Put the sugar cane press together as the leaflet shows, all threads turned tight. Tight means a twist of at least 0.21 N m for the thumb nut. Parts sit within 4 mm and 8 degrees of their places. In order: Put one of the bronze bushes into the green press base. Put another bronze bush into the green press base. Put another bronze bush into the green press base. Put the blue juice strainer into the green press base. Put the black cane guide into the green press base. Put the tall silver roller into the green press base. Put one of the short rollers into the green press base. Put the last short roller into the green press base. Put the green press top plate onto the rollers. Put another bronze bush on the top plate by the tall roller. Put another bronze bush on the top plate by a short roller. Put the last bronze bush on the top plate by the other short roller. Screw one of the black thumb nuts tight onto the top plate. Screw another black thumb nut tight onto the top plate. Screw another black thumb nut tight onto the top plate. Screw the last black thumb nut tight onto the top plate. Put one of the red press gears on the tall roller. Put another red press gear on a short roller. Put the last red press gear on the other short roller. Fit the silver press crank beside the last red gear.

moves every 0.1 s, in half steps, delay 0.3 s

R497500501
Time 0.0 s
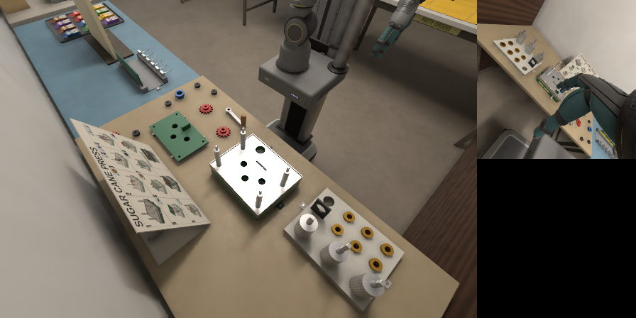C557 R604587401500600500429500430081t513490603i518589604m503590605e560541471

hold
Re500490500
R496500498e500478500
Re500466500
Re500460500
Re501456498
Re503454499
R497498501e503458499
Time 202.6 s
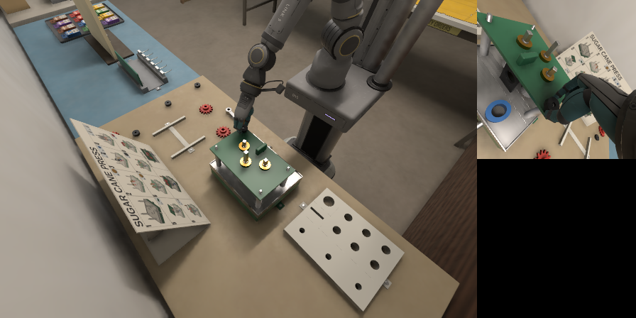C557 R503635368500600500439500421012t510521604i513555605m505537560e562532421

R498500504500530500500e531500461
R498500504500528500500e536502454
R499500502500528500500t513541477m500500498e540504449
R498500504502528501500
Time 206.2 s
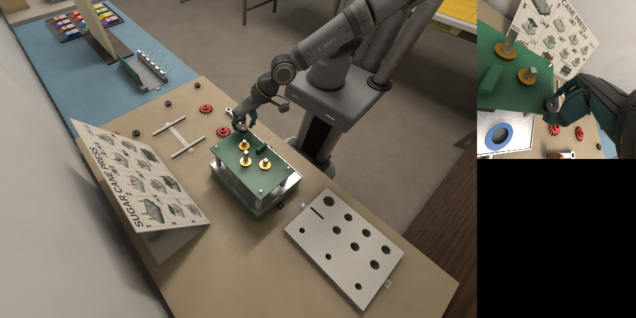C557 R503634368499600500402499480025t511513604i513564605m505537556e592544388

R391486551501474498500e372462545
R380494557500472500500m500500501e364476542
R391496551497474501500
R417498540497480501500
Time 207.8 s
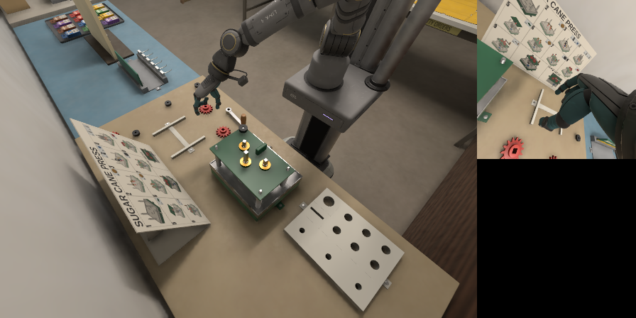C557 R472627381499600500409499458037t513505604i513573605m505537562e563541394

B543451500
B543452500
B540454500
B535460500
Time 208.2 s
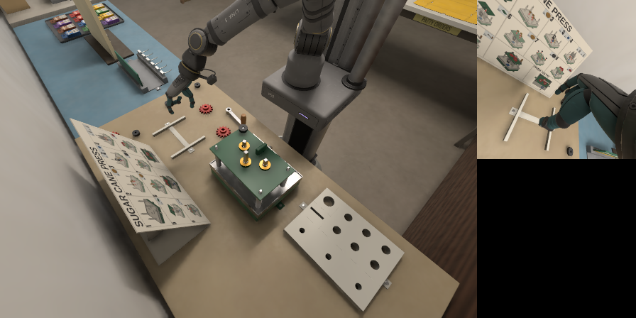C557 R449627383499600500409499458037t513505604i513573605m505537562e542542396

B528467500
B520477500
B511488500
hold
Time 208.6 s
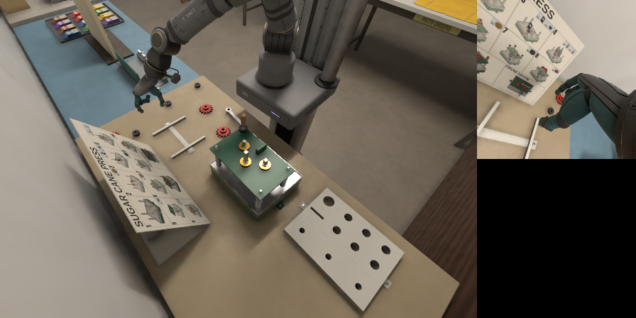C557 R424628385500600500409500458037t513506604i513573605m505537562e517541398

hold
hold
hold
R496502500
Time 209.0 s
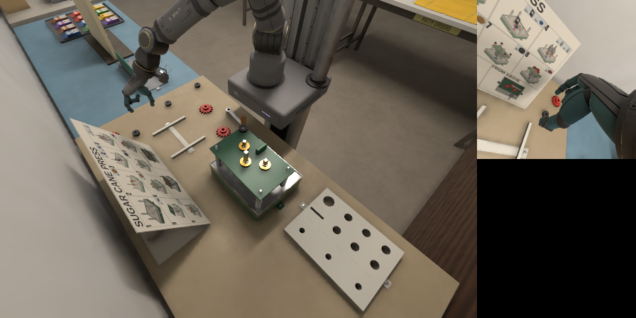C557 R418627385500600500409500458037t513506604i513573605m505537562e509542398

R490508504500498500500
R479516509500494500500
R458536519500488500500
R437554528500484500500
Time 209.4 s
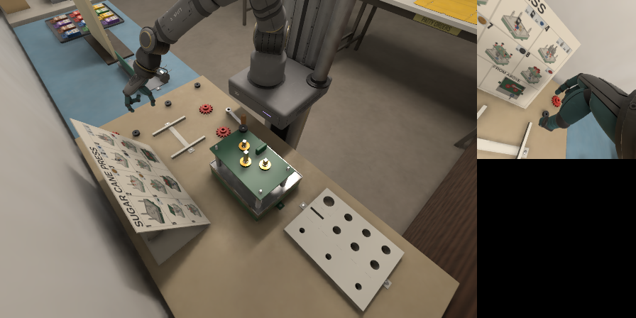C557 R418628385499600500409499458037t513506604i513573605m505537562e509542398

R416576537500478500500
R404590541500476500500
R400604544500474500500
R405612541498476499500
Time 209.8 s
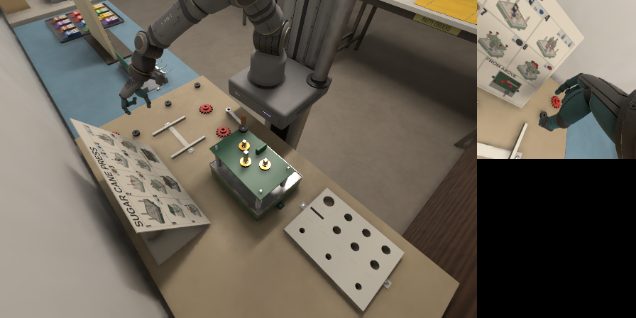C557 R411634388500600500412500452037t513506604i513573605m505537562e502545397

R426616533498480499500
R452612522
R476590512499494502500
R490564504
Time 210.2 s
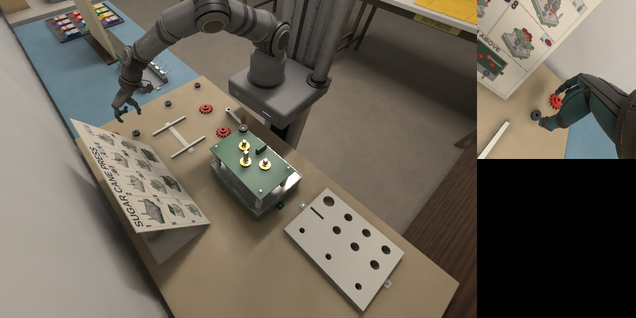C557 R395651395500600501420500440037t513506604i513573605m505537562e482560398

R496534500
hold
R501504498
hold
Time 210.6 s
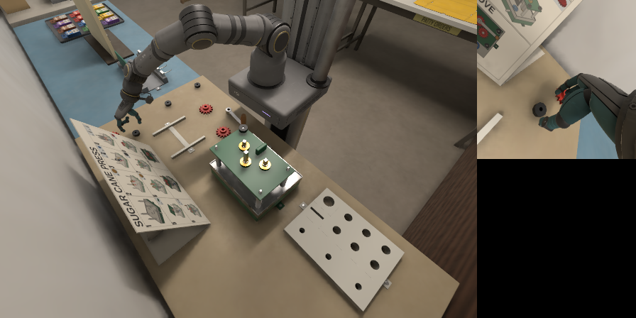C557 R391665397500600500422500437037t513506604i513573605m505537562e472573402

hold
hold
hold
hold
hold
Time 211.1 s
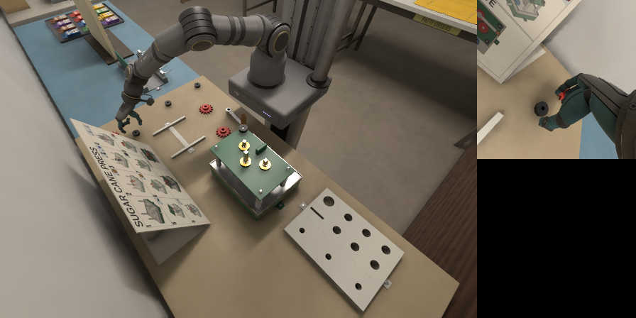C557 R391666397500600500422500437037t513506604i513573605m505537562e472575402

R500498500
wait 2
R500510500t500506500i499494500
R502520501
R502532501i500495500
R501538503t500505500i500495500
R499536502i500495500
R499530502t500504500i500495500
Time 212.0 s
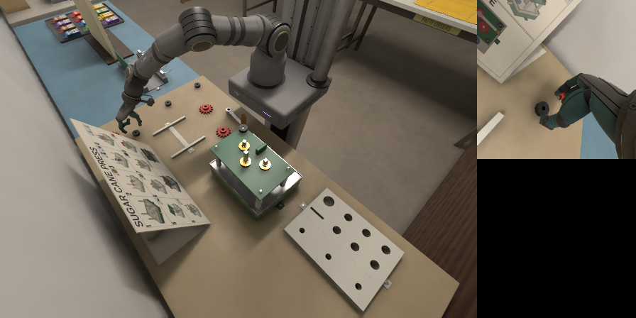C557 R391667397500600500422500437031t513509604i512569605m505537562e472575402

R500520500t500504500i500495500
R500512500t500504500i500495500
Ri500495500
Rt500504500i500495500
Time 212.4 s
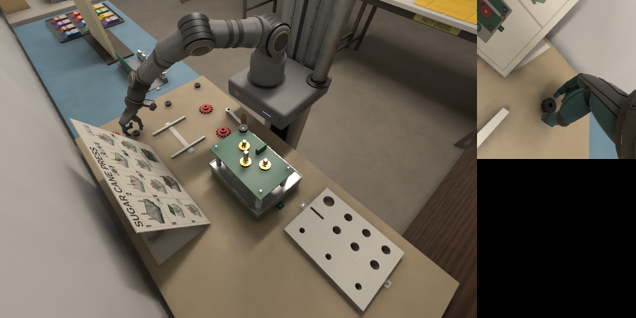C557 R391673397500600500422500437024t513514604i512564605m505537562e470579403

Ri500495500
Rt500504500i500495500
Ri501495499
Rt500509498i501491497m500500498
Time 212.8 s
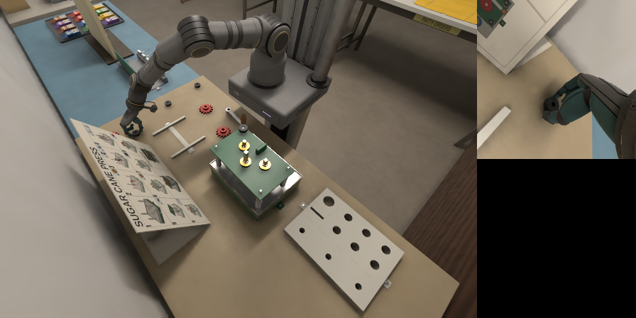C557 R391675397500600500422500437017t513518604i513558605m505537562e470580403

Rt501513497i502487496m500500497
hold
Rt502514497i502487497m500500497
hold
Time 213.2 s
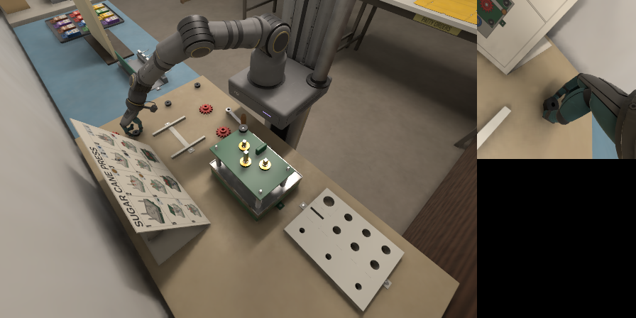C557 R391675397500600500422500437015t513519604i513556605m505537562e470580403

Ri502487496m500500497
hold
hold
R500484500m500500498
R503466499501498498500
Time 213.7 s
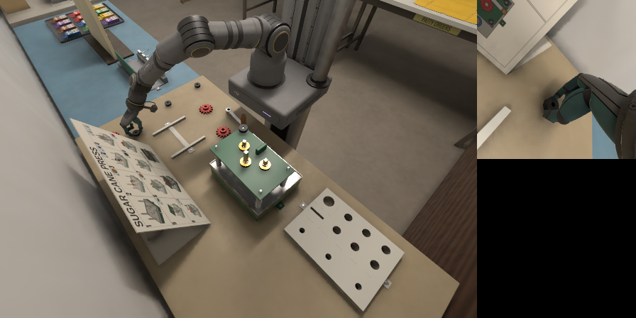C557 R391675397500600500422500437014t513519604i513555606m505537558e470580403

R511434494500496500500e521458485
R526408485500492500500m500500498
R555394471500484500500
R586394453500476500500
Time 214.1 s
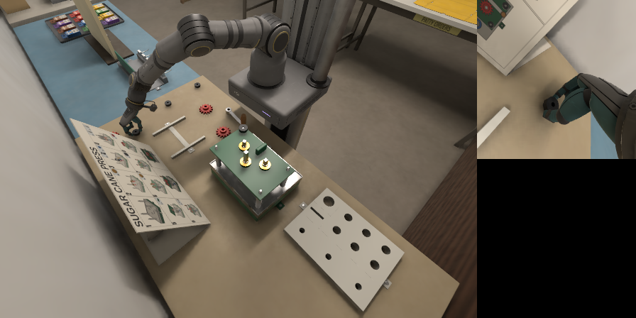C557 R391673397500600500423500437014t513519604i513555605m505537555e470579403

R613408440501468498500
R629420432501464498500m500501499
R637430429499462497500
R640436427499462497500
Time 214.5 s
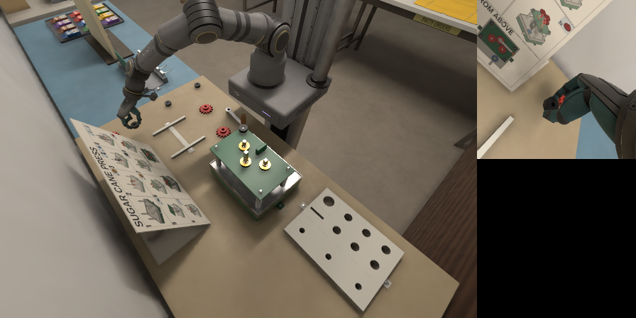C557 R398657393499600500428500431014t513519604i513555605m505537553e478566399

R642442426499460497500
R643444424501460498500
R645448425501458498500
R645448425501458498500
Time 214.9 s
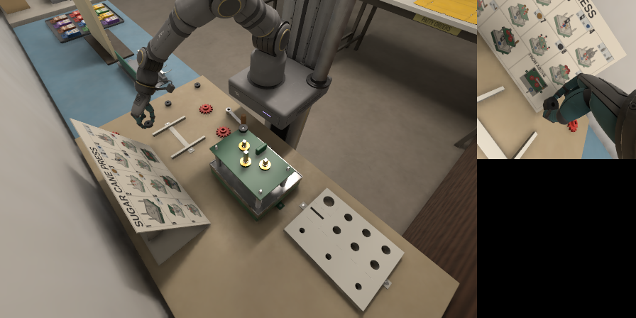C557 R420645381499600500443499418014t513519604i513555605m505538553e493549399

R645450425501458498500
R644452423501460498500
R643456424501460498500
R638462427499460497500
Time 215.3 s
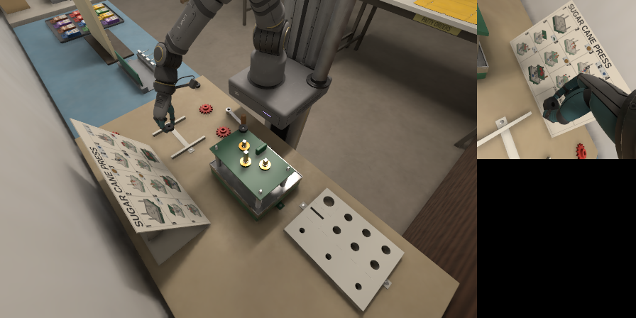C557 R444636369500600500463500407014t513519604i513555605m505538553e508537406

R623476436498464499500
R600492446498470499500
R566512466500482500500
R534526481
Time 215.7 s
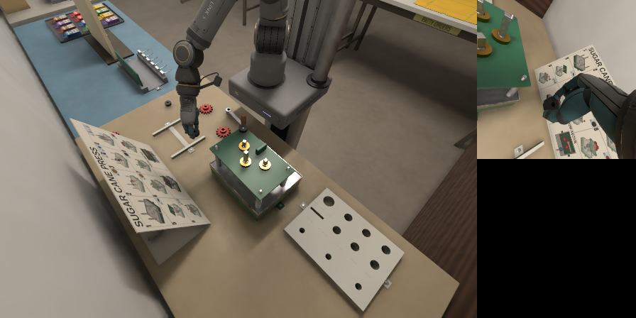C557 R468628357500600500485500401014t513519604i513555605m505538552e518531417

R511524494
hold
hold
Rt502515496i501488496
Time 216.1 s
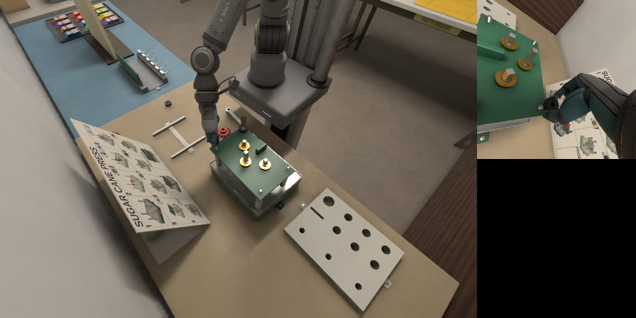C557 R481629350500600500498500400014t513519604i513555605m505538552e520531418

hold
hold
hold
R498502499
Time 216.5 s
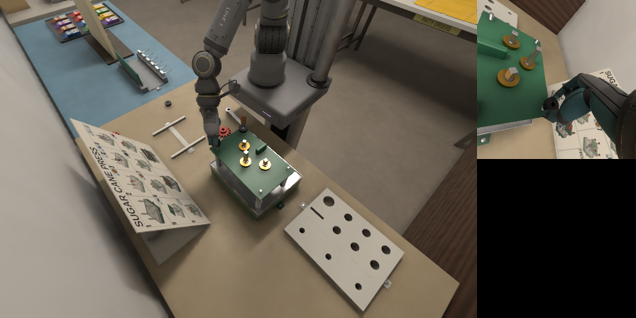C557 R482631350500600500499500400014t513519604i513555605m505538552e520531417

R498506499
R498508499
R497508501500498500500
R499508502
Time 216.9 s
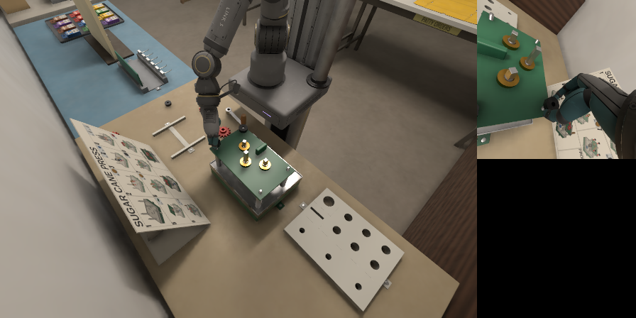C557 R482631350500600500499500400014t513520604i512556605m505538552e520531417

R499506502
R500504500
R498502499
hold
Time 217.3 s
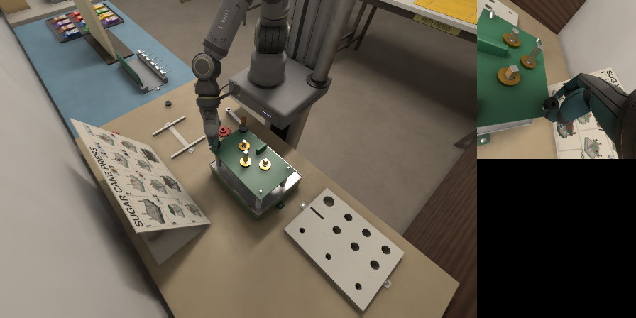C557 R482632349500600500499500400014t513520604i512556605m505538552e520532415

hold
hold
R497504501
R497506501499500497500
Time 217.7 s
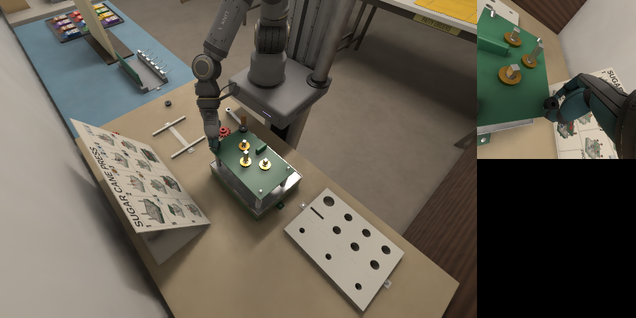C557 R482633349500600500499500400014t513520604i512556605m505538552e520532415

R497510501
R497510501499502497500
R500506500500514500500
R500502500500528500500
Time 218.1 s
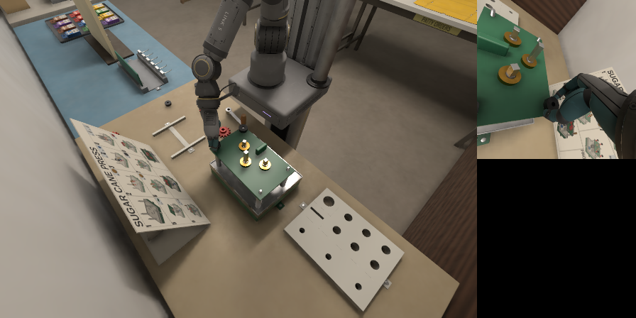C557 R482633350500600500499500400014t514520604i512556605m505538552e519532414

R500500500500540500500
R498500499500542500500
R498500499500532500500
hold
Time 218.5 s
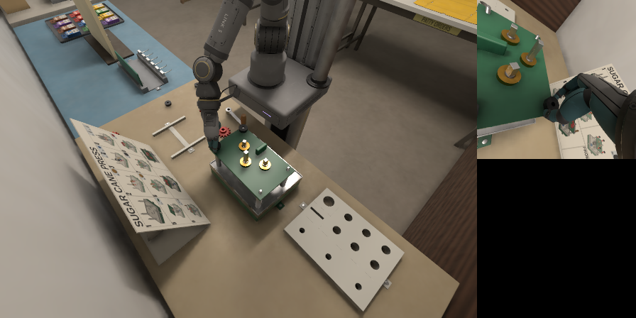C557 R482634350501600500493500400014t513520604i513555605m505538552e520532414

hold
hold
hold
R499500502t501507499i501494499
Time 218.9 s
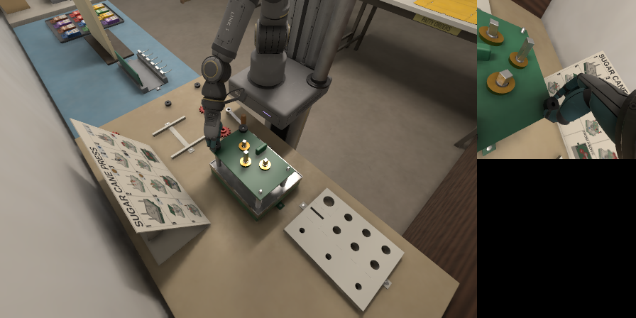C557 R482634350501600500474500403014t513520604i513555605m505538552e521531417

R498500506t501500500i500499500
R499500513500494500500t500499500i500501500
R499500519500486500500t500498500i500501500
R499500530500466500500t500497500i500501500
R496500537502452501500t500496500i500499499
R479500541502458501500t500492500i501503499m500499504
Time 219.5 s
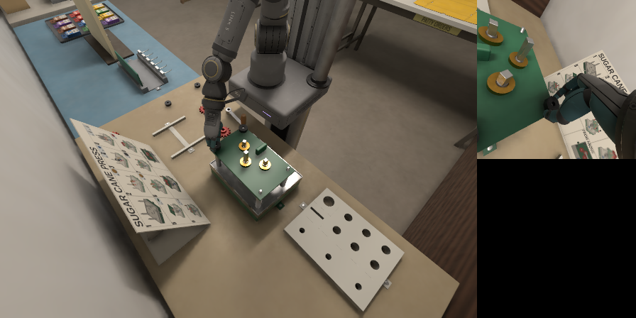C557 R482634350501600499474500403016t513519604i512558606m505538552e521531417

R466502542t500495500i501499499m500500505
R466502540i502494499m500500505
R484500534t500499500i502489500m500500505
R513500516i502490500m500500504
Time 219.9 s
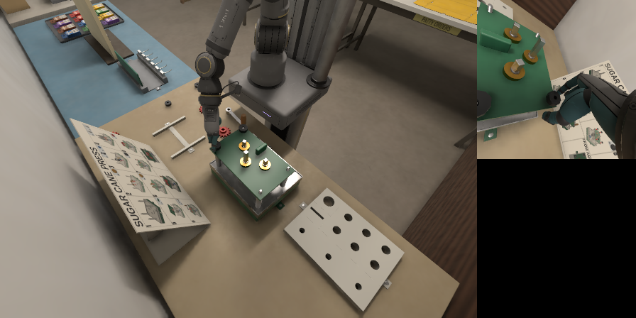C557 R481634354500600500495500400028t513515604i511573605m505537553e519531418

R538500496i502492500m500499504
R552500478
R562502469
R550502462i501510502
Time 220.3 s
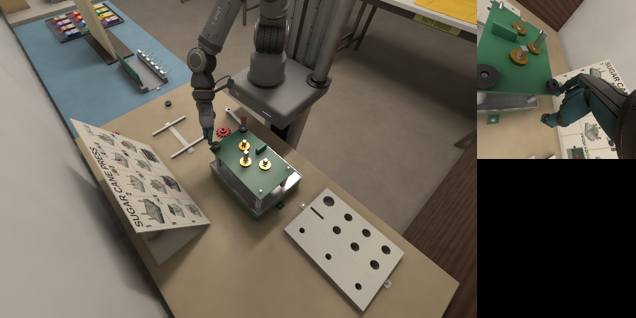C557 R478634360500600500498500400028t512512604i512567605m505537560e518531418

R521504463i500516503
R483502484i500515502
R460500508i499505500
R447500524e493506480
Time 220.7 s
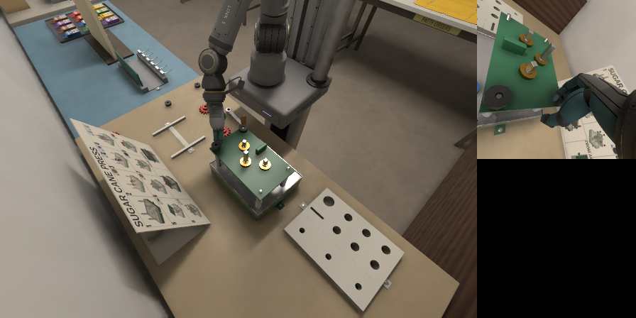C557 R486634357500600500498500400022t512512604i514556604m505536562e520530421

R444500531i498497500
R453500535i498491500
R475500535i498484500
R510500517i500484500
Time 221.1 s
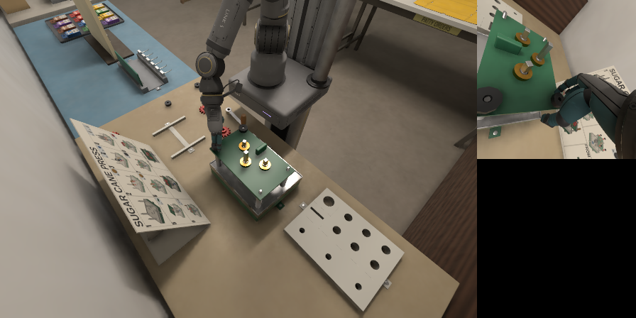C557 R483634355501600500500500400031t512512604i515575605m505536562e519531418

R538500496i501489500
R552500478i500499500
R558500470i501504501
R546502462i500513502
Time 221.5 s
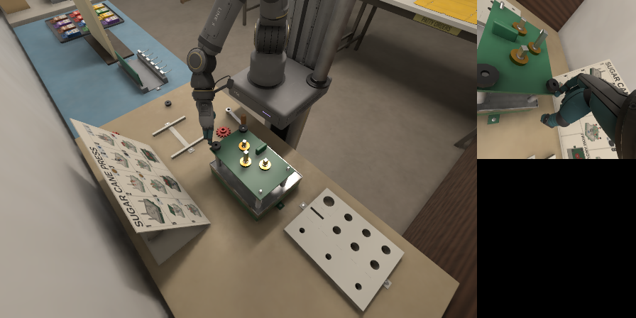C557 R478635360500600500499500400027t513511604i512565605m505536562e518531418

R521504463i500519502
R485502483i499517501
R461500506
R445498523i499500500
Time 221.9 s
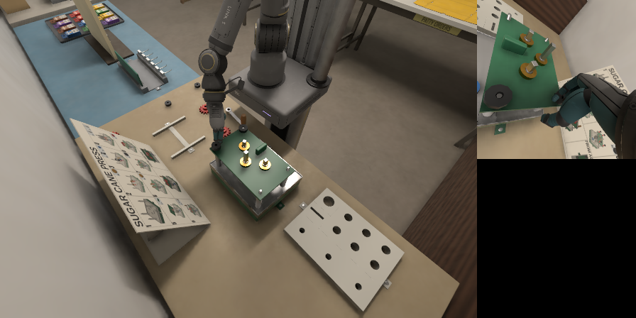C557 R486634357500600500499500400022t512512604i514556604m505536562e520530421

R442500530i500495500
R455500536i499490500
R477500534i499485500
R512500518i500486500
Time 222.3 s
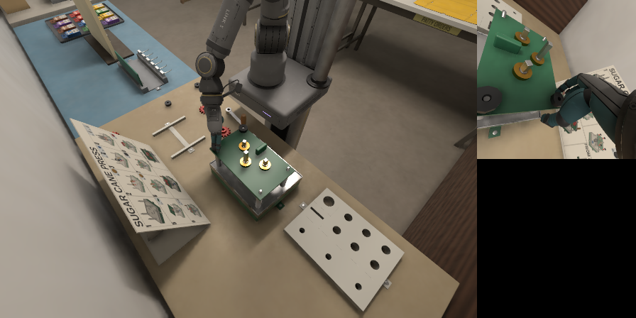C557 R483635355500600500499500400032t512512604i514576605m505536562e520531417

R538500496i501490500
R552500478i501499500
R559500468
R546502462i500513502
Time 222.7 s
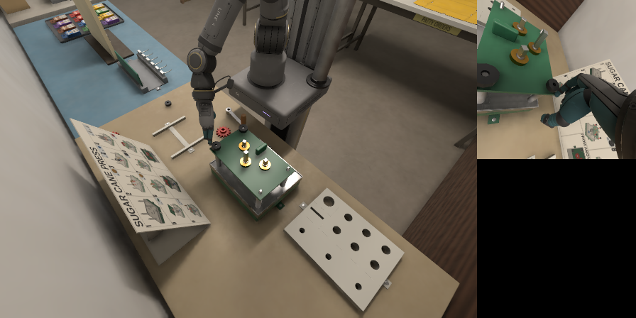C557 R478635360500600500499500400027t513511604i512566605m505536562e518531418

R521504465i500518502
R485504483i499517501
R461500506i499508500
R445498523i499500500
